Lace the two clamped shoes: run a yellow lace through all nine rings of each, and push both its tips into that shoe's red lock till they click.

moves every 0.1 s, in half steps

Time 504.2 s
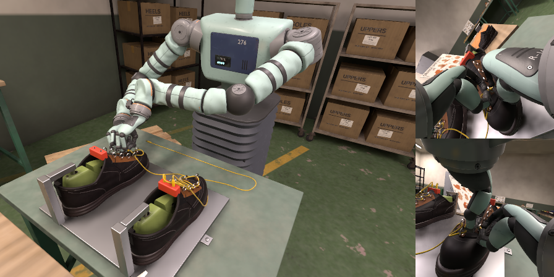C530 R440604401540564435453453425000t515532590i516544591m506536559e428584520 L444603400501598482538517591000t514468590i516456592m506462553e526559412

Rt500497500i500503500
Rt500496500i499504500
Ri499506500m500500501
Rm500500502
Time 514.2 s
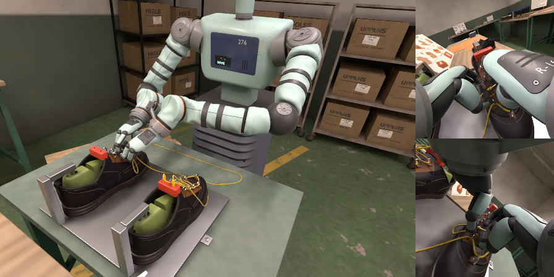C530 R445601392489586450461450423005t514527591i515552591m505536562e438591502 L448602391455588514544508590000t514468590i516456592m506462553e553564394

R502500499 L503498501
Rt500503500i500495500e495496496
Rt500503500i500495500
R501496502i500495500
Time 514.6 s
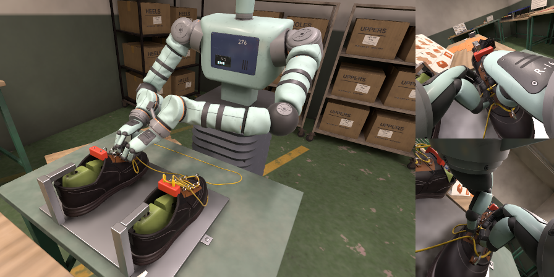C530 R445601392489586450461450423000t514531591i516546592m505536562e437591502 L449602391455588514544508590000t514468590i516456592m506462553e553564394

Rt501499500i501495500
Rt500500499i500499499
Rt501504497i501497497m500500499
Rt501507496i501495496m500500497
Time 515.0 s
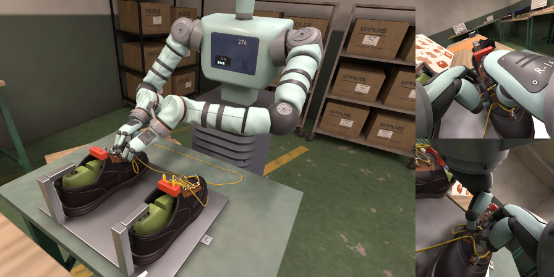C530 R445601392489586450461450423000t515531590i516544591m505536562e437591502 L449602391455588514544508590000t514468590i516456592m506462553e553564394

hold
Rt501507497i501495497m500500497 Lt501491495i501509494
Rm500500497 Lt500497498i500503498
R501496502i501495498 L501496502t500501500i499500500
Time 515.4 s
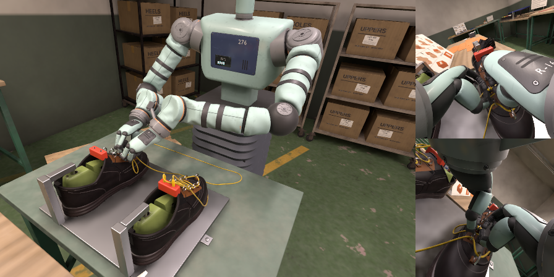C530 R445601392489586450461450423000t515532591i516543591m505537558e437591502 L449602391455588514544508590000t514468590i517456592m506462553e553564394

Rt501507496m500500497 L499496503t500501500i499499500
R501496502 Lt500502500i500498500
Lt500502500i500497500
R501496502t501507496i501494497m500500498 L503496501t501506500i500493500m500500501
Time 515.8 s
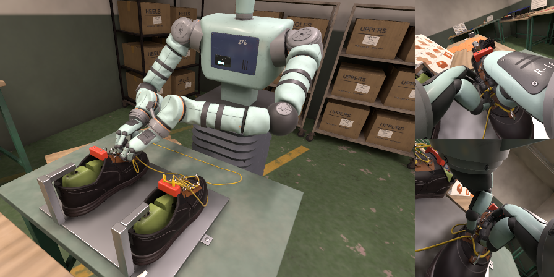C530 R444601392489586450461450423000t515532590i517543591m505537555e437591502 L448602391455588514544508590001t514471590i516453592m506462553e553564394

R497492506506504506500 L509484499499500503500i499492499m500501505
R490486510509506511500 L513472499497500506500i499495499m500500505
R488484512505502513500m500501499 L509470504492500514500t500501500i499499500m500500505
R485484514497498515500 L501476509489500520500t500498500m500500505e513510502
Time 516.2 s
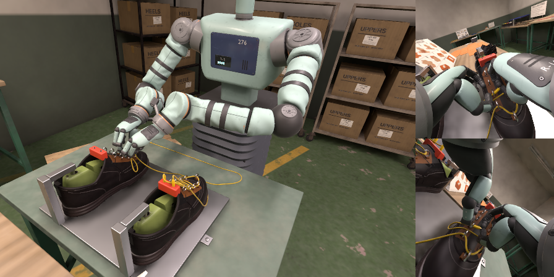C530 R441599394481587454463450422000t515532590i519543592m505537554e436590502 L449597391448585511543515589008t515475590i515447591m506463559e556565393

R484484516487494517500 L492482514486498524500e507518508
R482486517480492517500 L487488517486498524500
R483488515479490515500 L483492519486500524500
R485490511481490511500t502508496m500500499 L487494517488500523500m499500501
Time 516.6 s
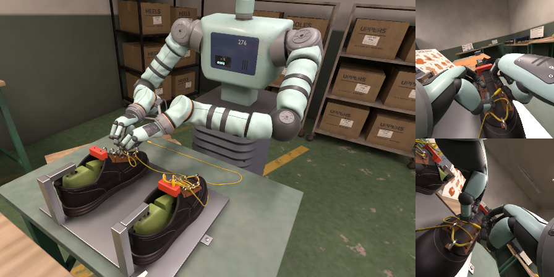C530 R438596397475578442473437427000t514533590i519543591m505538553e433589509 L446595394436576503539530587006t515474590i515447592m506463561e557570396

R492494507488494507500 L494496510
Lm500500501
hold
hold
hold
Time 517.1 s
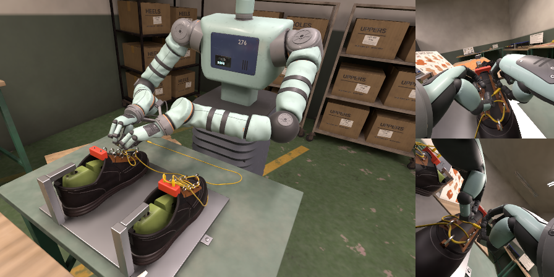C530 R436596397474574438477433430000t514533590i519543592m505538552e432589512 L445595395431573501537534587005t515473590i515447592m505463562e557572398

L496498505501492490500
L489500509504486479500
Rt503508496i498494496 L485502511507484475500
L487504510507484475500
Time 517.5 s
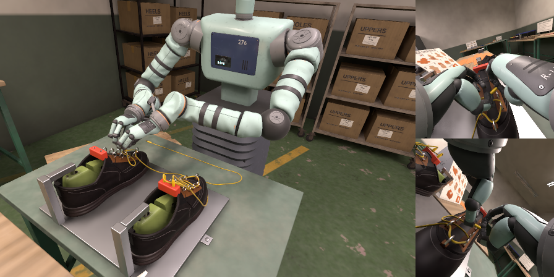C530 R436596397474574438477433430000t514533590i519543592m505538552e432589512 L443596395439579498534528590005t515473590i515447592m505463562e550572401

L491506508504490484500
L495506503
L498504501
L501500502500500500500t500498500i500503500
